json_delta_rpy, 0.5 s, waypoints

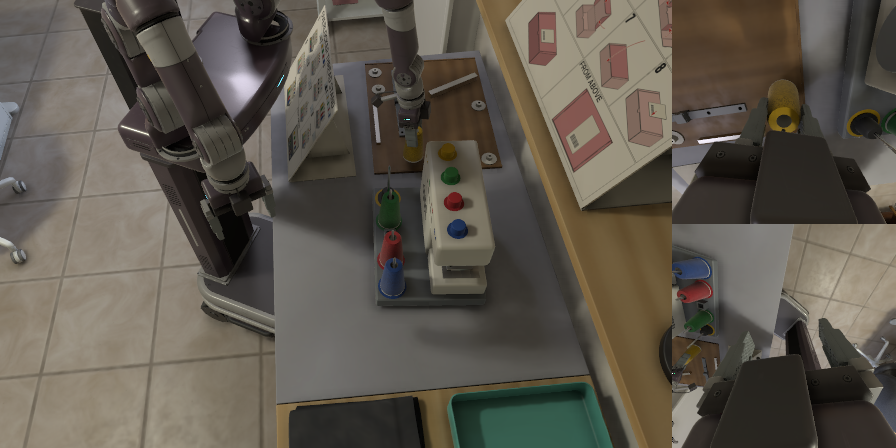R 276 -328 377, 0 0 -100, -64 -76 0, 94. L 447 227 107, 14 2 -99, 9 -100 0, 44. Base. Camera 696 -778 1226, -25 49 -83, 92 39 -5

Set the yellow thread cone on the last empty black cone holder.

{"right": {"position": {"x": -0.5, "y": -0.5, "z": 0.0}, "rotation": {"roll": 0.1, "pitch": -0.1, "yaw": 0.0}}, "left": {"position": {"x": -6.5, "y": -102.0, "z": 151.0}, "rotation": {"roll": 0.1, "pitch": -0.2, "yaw": -15.4}, "grip": 0.42}}
